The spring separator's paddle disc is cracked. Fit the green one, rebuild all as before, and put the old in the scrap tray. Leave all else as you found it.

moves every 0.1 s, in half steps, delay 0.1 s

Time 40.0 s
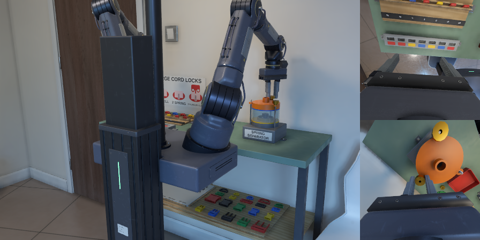C513 R597560627500600500414500448027e557470566 L445553679500600500581500441110e426464610

R498498499500390500500
R497498497500390500500
R497498497500392500500
R497498497500390500500
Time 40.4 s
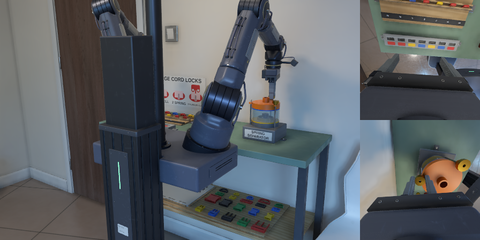C513 R597560627501600500470500404027e561470564 L445554679500600500581500441110e426464610

R497498497500388500500
R496498494499390502500
R496498494499388502504
R496498494499390502500
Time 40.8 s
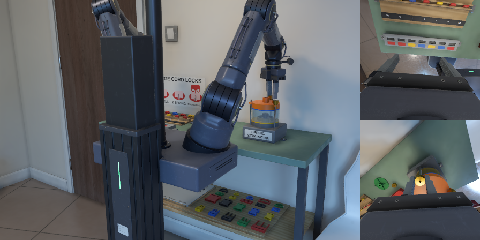C513 R597560627501600500560500420027e567472560 L445554679500600500581500441110e425463609

R497498492497390501500
R498498493498392499500
R498498493498390499500
R498498493498390499500
